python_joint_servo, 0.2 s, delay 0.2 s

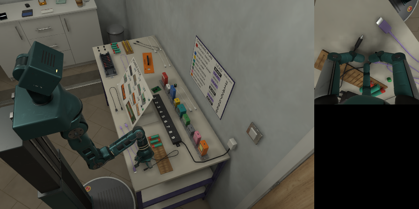R joints -11 -2 110 -42 -104 -102, 374 -14 16, 1 0 -100, -19 98 0, 23, tips 0 -14 137, 12 7 136, -26 15 153. Torso joints 745. Base. Camera 226 -608 1298, 22 60 -77, 95 -32 1
arm.servo_j([-0.197, -0.028, 1.920, -0.724, -1.811, -1.778])
arm.gripper.move(0.023)
arm.move_thumb(0.000, -0.014, 0.137)
arm.move_index(0.012, 0.007, 0.136)
arm.move_middle(-0.026, 0.015, 0.153)
torso.move(0.745)
base.move(0.000, 0.000, 0.000)

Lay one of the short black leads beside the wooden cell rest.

arm.servo_j([-0.198, -0.027, 1.970, -0.733, -1.855, -1.817])
arm.gripper.move(0.024)
arm.move_thumb(0.000, -0.015, 0.137)
arm.move_index(0.012, 0.007, 0.137)
arm.move_middle(-0.026, 0.016, 0.155)
